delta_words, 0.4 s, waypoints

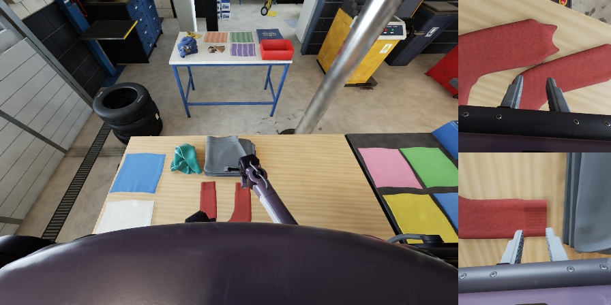R 78 763 293, 0 100 0, -1 0 100, 34. L -100 753 67, 0 100 -1, -97 0 -25, 35. Base. Head 0 58. Camera 1639, 0 85 53, 100 0 0

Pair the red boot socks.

R left 4 down 49 tipaway 0 L right 4 down 58 near 50 ccw 17 B500500500
